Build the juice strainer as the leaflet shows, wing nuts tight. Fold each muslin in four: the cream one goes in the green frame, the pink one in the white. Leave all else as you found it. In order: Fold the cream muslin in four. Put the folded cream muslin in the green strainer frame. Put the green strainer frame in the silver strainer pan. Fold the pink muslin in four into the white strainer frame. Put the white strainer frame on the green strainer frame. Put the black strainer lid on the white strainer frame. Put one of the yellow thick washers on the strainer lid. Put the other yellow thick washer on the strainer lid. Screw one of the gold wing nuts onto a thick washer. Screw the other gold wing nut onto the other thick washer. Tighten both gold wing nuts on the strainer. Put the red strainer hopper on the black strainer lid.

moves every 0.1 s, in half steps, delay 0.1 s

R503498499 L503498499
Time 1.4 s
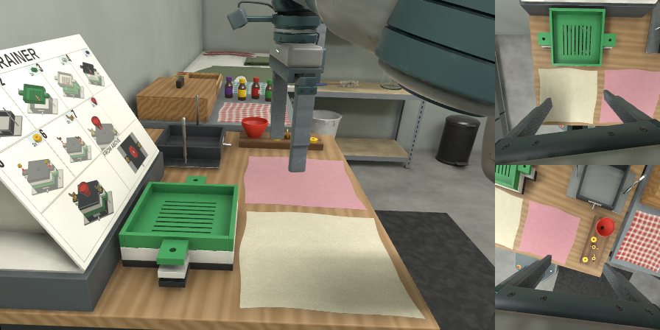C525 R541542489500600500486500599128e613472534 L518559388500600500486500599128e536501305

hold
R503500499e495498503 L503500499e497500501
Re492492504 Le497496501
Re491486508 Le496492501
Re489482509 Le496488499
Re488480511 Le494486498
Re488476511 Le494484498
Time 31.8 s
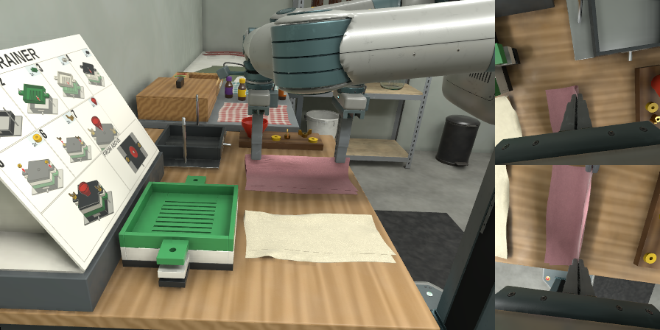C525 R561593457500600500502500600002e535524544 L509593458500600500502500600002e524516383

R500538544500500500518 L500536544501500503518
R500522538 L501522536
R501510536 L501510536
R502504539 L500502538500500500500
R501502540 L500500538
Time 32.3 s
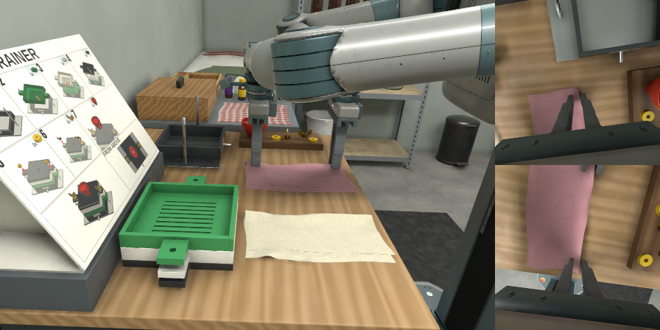C525 R561599466500600500502500600020e541528555 L509600467500600500502500600020e525521392

R500502532 L501500530
hold
hold
hold
R499492504500494500500 L499490504500504500500
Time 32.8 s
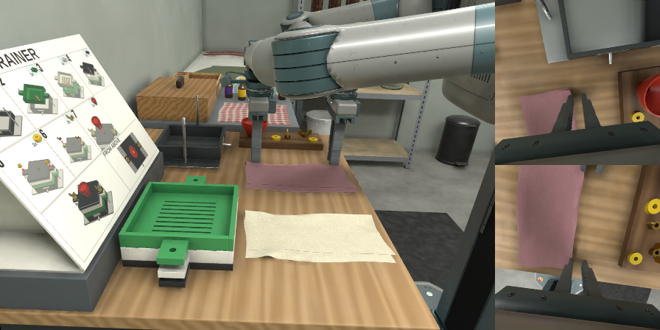C525 R561599471500600500502500600020e544527560 L510599472500600500502500600020e525521397

R499478504500488500500 L499476504500510500500
R499456502500478500500e451452433 L501454498500520500500e488462435
R497442497500470500503e446438427 L503440484500530500503e486452422
R494444481500466500500 L504442455500536500500e489454395
R491456465500464500504 L506454424500538500505e492464365
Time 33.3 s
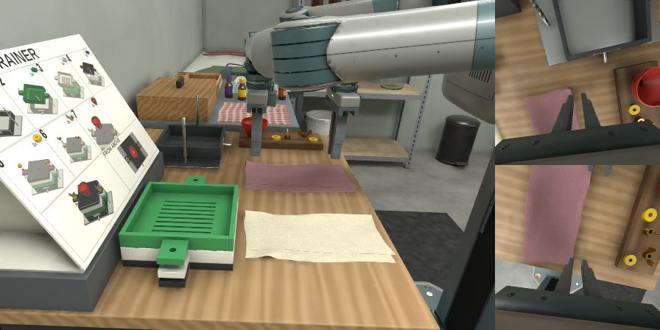C525 R561592470500600500490500599023e541519559 L510592470500600500514500599023e524515394

R489472450499462502500 L510472396500538500500e499472333
R486482441499464502503 L509482379500536500500
R485488436497464501500 L512486369500536500500
R484488435497464501503 L513488367500536500504
R484490435497464501500 L513488367499536502500
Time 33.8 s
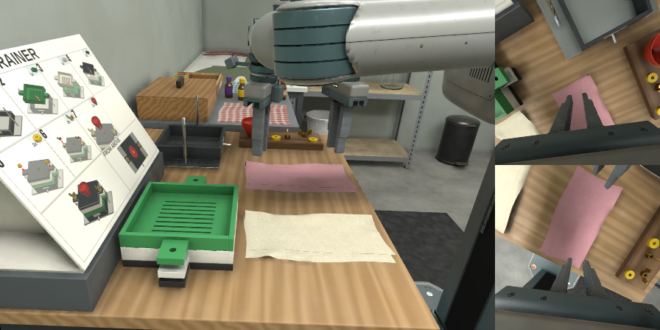C525 R559586460499600500467500594028e535515549 L511586451499600501537499593025e524511374

R484490435499464502500 L513488367499536502500
R484490435499464502500 L513488367497536501500e558480315
R484490435499464502505 L513488367498536499504
R484490435497464501500 L515490368498534499500
R485488436497464501503e472472370 L515488368500534500500
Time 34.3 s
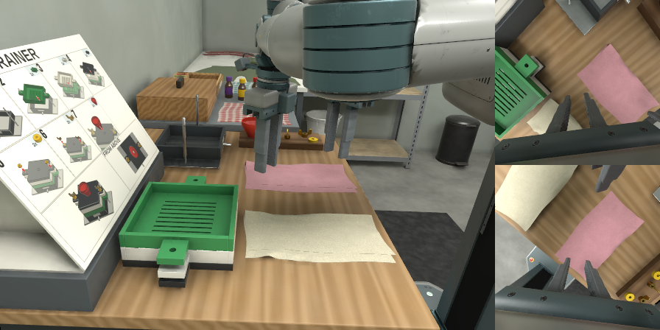C525 R556583446499600499444500583036e529512535 L513583423498600502560500580033e530507347

R484490435497464501500 L516490370500536500500
R484492435499464502500 L516490375500536500503
R479500438499462502500 L522498391498538499500
R472504440499460502500 L527502412498540499500
R464510444497456501500 L533508433498544499500
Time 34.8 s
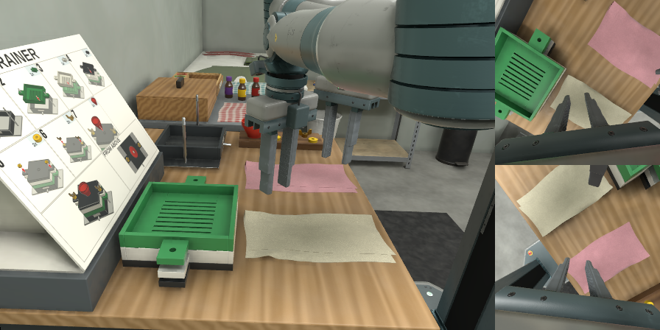C525 R552581431498600498423500563039e526508520 L517581394498600503580500561036e545504319

R459514446497454501500 L538512449500546500500
R456516447497454501500 L542516457500546500500
R456518447497454501500 L544518462500546500500
R457518446497454501500 L544518462500548500500
R457518446497454501500 L544518462500548500500
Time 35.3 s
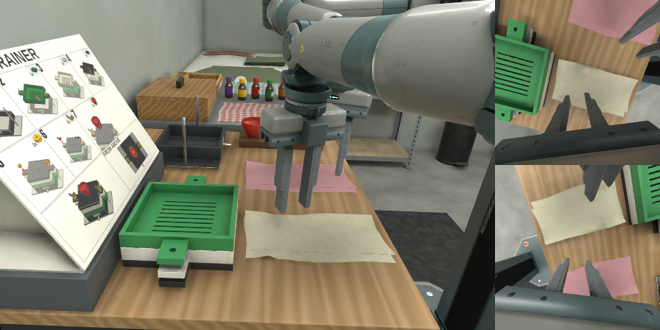C525 R544583420499600497408500538039e525509513 L524583384498600504594501535036e553505310

R458518448499454502500 L542516463500546500500
R461516453499456502500 L540516467501542498500e587500428
R468514462499466502500 L534512475501534498500e580498436
R477510473497476501500 L525510483501524498500e574500442
R487506487497486501500 L513506492500514500500
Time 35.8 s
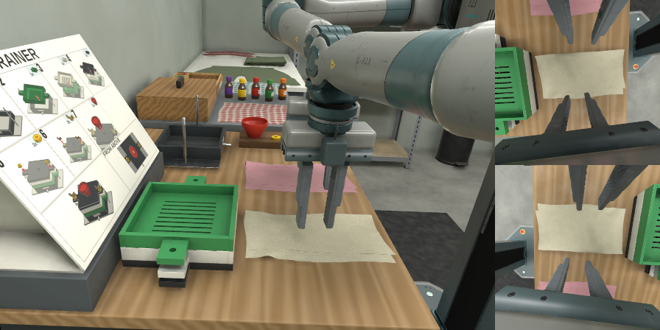C525 R536586409500600497400500506039e525510503 L532586375499600505600500502036e562505302

R493504496 L507504498
R497502501
hold
hold
R500510500 L503510505
R501522498 L505522504
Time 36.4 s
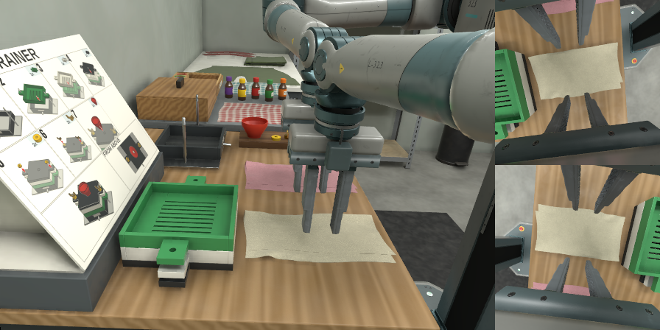C525 R535587407500600496400500502039e525511503 L534587374499600505600501498036e563506301

R501542492 L509540503
R501556490 L512554502
R501562490 L510560501
R502560494 L508558503
R501548498 L505548504
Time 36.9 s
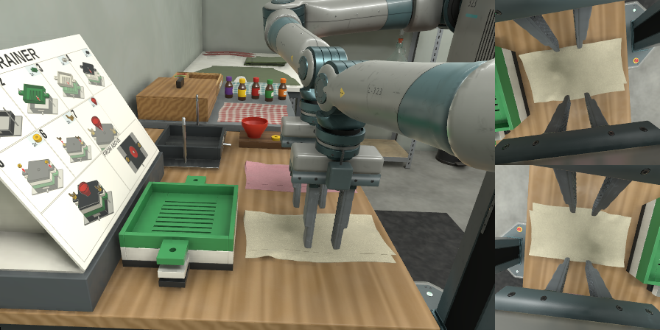C525 R535595405500600496400500502039e525516500 L535596374500600505600500498036e563510301

R499538502 L504538506
R499526502 L503526505
R499518502 L503516505
R501510503
R501508503500500500490 L503508505500500500490
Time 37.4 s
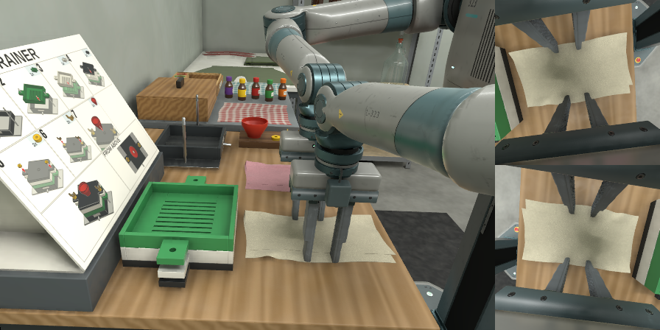C525 R535601405500600496400500502039e526520499 L535601374499600504600501498036e564514301

R501508503500500500490 L501506504500500500490
R501506504500500500490 L501506504500500500490
R501506504500500500490 L501506504500500500490
R501506504500500500490 L501506504500500500490
R501506504500500500490 L501506504500500500492
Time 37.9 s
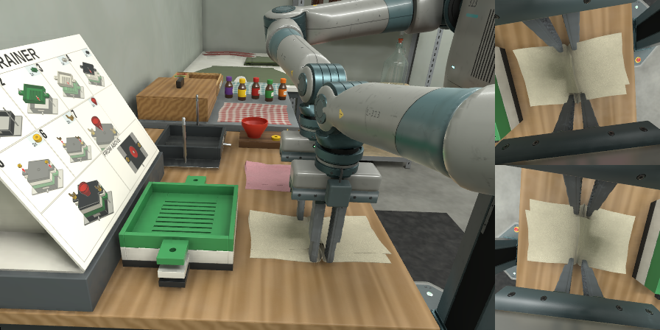C525 R535601405500600496400500502019e526520499 L535601374499600504600501498014e564514301

R501506504500500500495 L501506504500500500493
R501506504500500500495
L503506505501500498495
hold
hold
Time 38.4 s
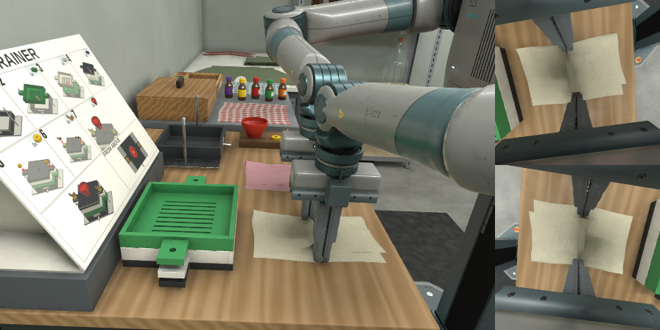C525 R535601405500600495400500502002e526520499 L535601374500600504600501498002e564514301

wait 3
R501496504e504492438 L503496505
R501486504e503482435 L503484505
R499462502 L503462505
R501442503 L503440505
R501424503 L503424505
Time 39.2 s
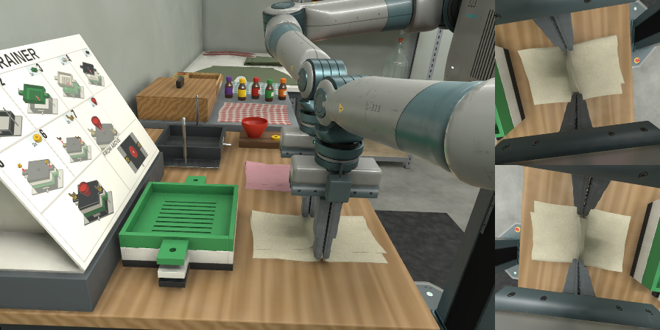C525 R534596404500600496400500502002e525516499 L535596373500600505600500498002e564511300

R503418505 L502416507
R499414504 L500414506e548454463
R497418503 L498416506
R489424503502502501500 L488424504499502502500
R478434501501502503500 L473432504
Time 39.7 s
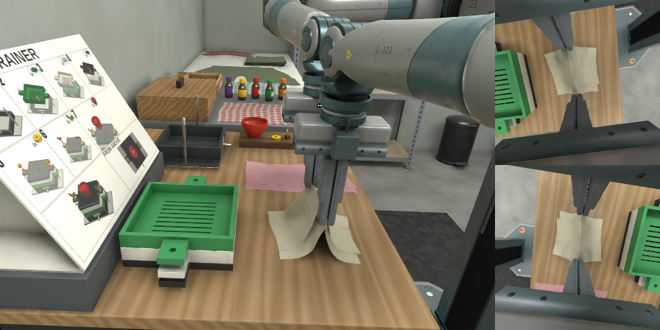C525 R534581405500600495400500502002e525508500 L535581373500600505600501498002e564504300

R464444501501504504500 L457444503499504504500
R454454497500504506500e506458432 L444454503499504504500
R448462499500506506500 L438462503500504506500
R448468497500504506500 L440466503500504506500
R458474499500504506500 L451472503500504506500
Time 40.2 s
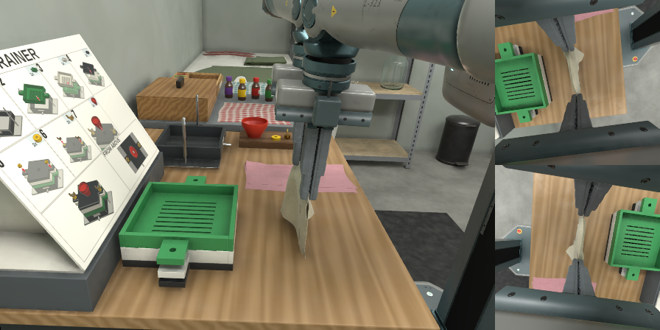C525 R526570404496600496400497505002e524500500 L525570373497600504600503496002e562498301

R471482499 L465480503
R485490501 L480490504
L492496506499502502500
L498500506
R499502504
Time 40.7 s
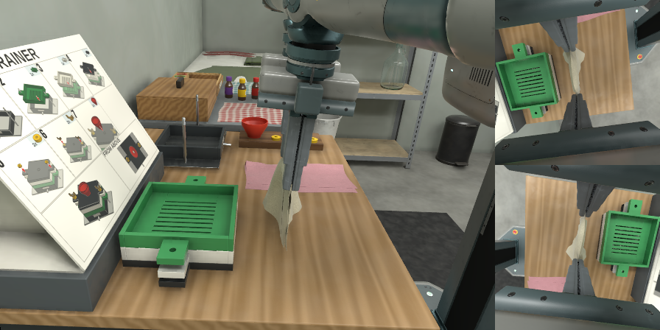C525 R521567403494600496400494506002e525497500 L519567373494600504600506494002e561496303

hold
hold
hold
hold
L502502507
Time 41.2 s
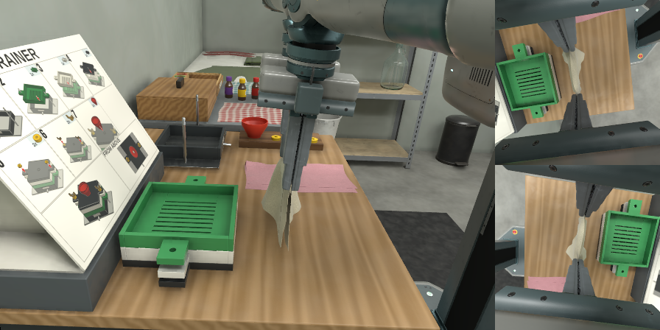C525 R521567403494600496400494506002e525497500 L519567373494600504600506494002e561496303

hold
hold
hold
hold
hold
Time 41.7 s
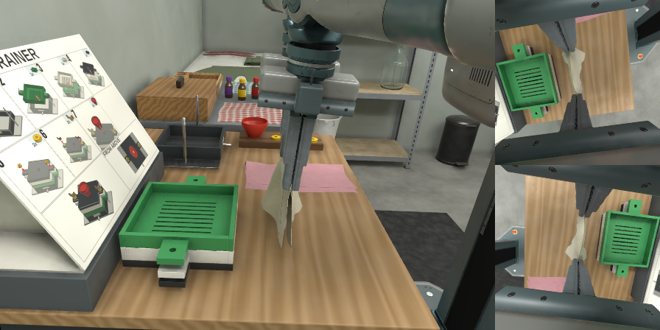C525 R521567403494600496400494506002e525497500 L519567373494600504600506494002e561496303

hold
R489504503 L490502505e544506462
R472506501501500503500 L473504504501500503500
R445512501500500506500 L446510503501500504500
R423518502499500508500 L423516502501498509500
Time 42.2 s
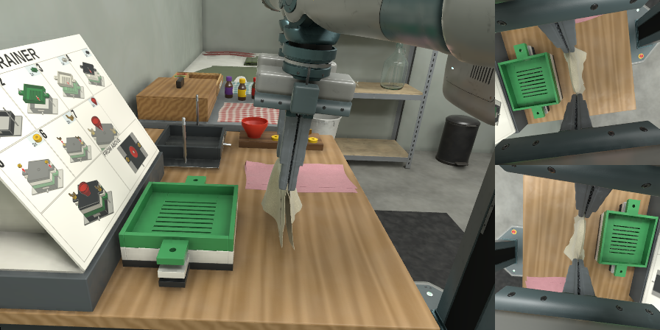C525 R519567403493600497400494506002e525496500 L517567373494600505600507494002e560496303

R408522503501500511500 L409520501501498511500
R402522503501500511500 L403522501501498511500
R404522504501500511500e508510414 L404522504501500511500
R408524505501500511500e508512412 L408524505501500511500
R410526506501500511500e510514413 L410524506500500513500
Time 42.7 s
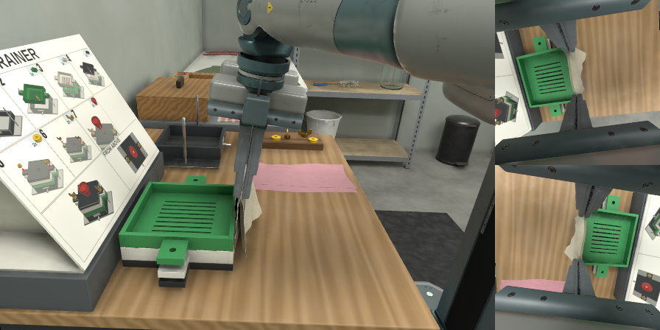C525 R500571403487599497401488506002e525499498 L499571373488599505599512494002e555498307

R411528506501500511500e511514409 L411526506500500513500
R413530507501500511500 L416530506501500511500
R418530506499500510500 L420532507501500511500
R424534506499500510500 L424534506501500511500
R429538506499500510500 L429536506
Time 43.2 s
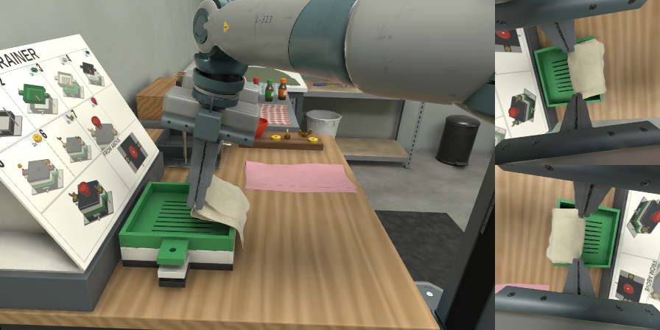C525 R482576403481598497402482506002e525501494 L481576373481598505598519494002e550501313

R435540506501500511500 L433538505499500508500e503530499
R439540505 L439538505500500506500e503528499
R449540506 L448540506500500506500e506526496
R458538505501500504500 L458538505
R470532507 L469530504
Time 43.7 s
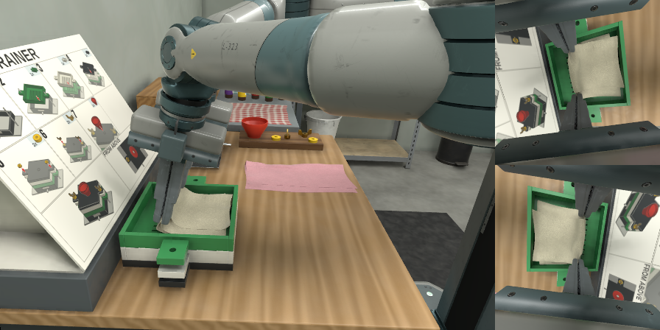C525 R469584404477597498403477506002e526506488 L467584373477597506597524494002e545505319

R479522506501500504514 L479520506499500502514
R485512506 L485510506
R487502506499500502500 L488502504
R487496506 L486496504
R490494505 L488492504
